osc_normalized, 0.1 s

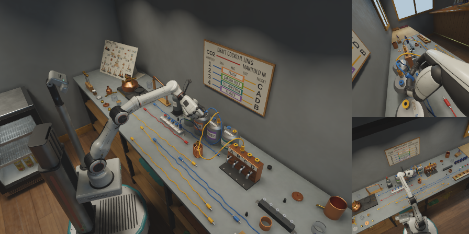R 845 91 1038, 75 -8 -66, -11 -99 -1, 3, tips 26 49 154, 26 82 156, 9 64 89, -14 62 79, -31 59 72. Base. Camera 411 -1153 2029, 14 78 -61, 97 -22 -6

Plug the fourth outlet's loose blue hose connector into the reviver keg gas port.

[-0.016, 0.034, 0.001, 0.000, 0.000, 0.000, 1.00, 0.000, 0.000, 0.000, 0.000, 0.000, 0.000, 0.000, 0.000, 0.000, 0.000, 0.000, 0.000, 0.000, 0.000, 0.000, 0.016, -0.033, -0.001]
